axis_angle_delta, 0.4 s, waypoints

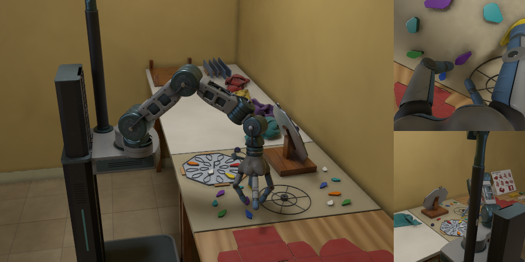R 460 -428 33, -5 -23 -97, 97 -25 0, 42, tips 0 -30 158, 124 0 138, 0 30 157, -124 0 138. Base. Camera 22 -1645 884, 17 89 -42, 98 -19 0

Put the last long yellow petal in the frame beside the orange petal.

position: 0.1 0.4 2.0; rotation: -0.07 -0.13 -0.99 2.6; gripper: 4.9; thumb: 0.0 -0.4 0.0; index: -0.3 0.0 0.2; middle: 0.0 0.3 0.0; ring: 0.0 0.0 0.0
base: 0.0 0.0 0.0
